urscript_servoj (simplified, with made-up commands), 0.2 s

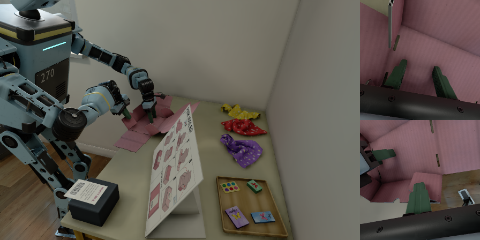R joints 70 12 -83 105 35 -80 109, 408 75 68, 35 28 -89, -26 -88 -39, 0. L joints 71 31 -74 87 53 -77 45, 529 166 16, 20 -3 -98, -15 -99 0, 50. Torso joints 482. Base. Camera 706 -896 652, -1 86 -51, 100 5 7
right: servoj([1.2261, 0.2050, -1.4560, 1.8262, 0.6180, -1.3875, 1.9021])
right: rq_move(255)
left: servoj([1.2374, 0.5454, -1.2887, 1.5212, 0.9169, -1.3427, 0.7921])
left: rq_move(138)
set_torso([0.482])
set_base([0.000, 0.000, 0.0000])

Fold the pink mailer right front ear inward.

right: servoj([1.2914, 0.2452, -1.4239, 1.9290, 0.7187, -1.4579, 1.8650])
right: rq_move(220)
left: servoj([1.2207, 0.5375, -1.2956, 1.4948, 0.9159, -1.3217, 0.7899])
set_torso([0.481])
set_base([0.000, 0.000, 0.0002])
